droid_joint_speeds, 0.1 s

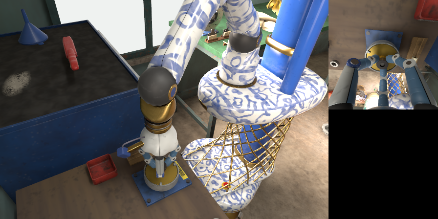R joints -30 41 5 82 -4 58 145, 507 295 866, -1 -1 -100, -32 -95 1, 22, tips 0 -19 146, 14 8 146, -20 11 146. Torso joints 470. Camera 634 645 1366, -29 -71 -64, -93 37 0

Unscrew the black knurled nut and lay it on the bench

[0.16, -0.07, 0.24, 0.12, -0.13, -0.10, -0.89, 0.96, 0.000, 0.073, -0.062, -0.083, -0.050, -0.101, 0.081, -0.051, -0.090, 0.000]
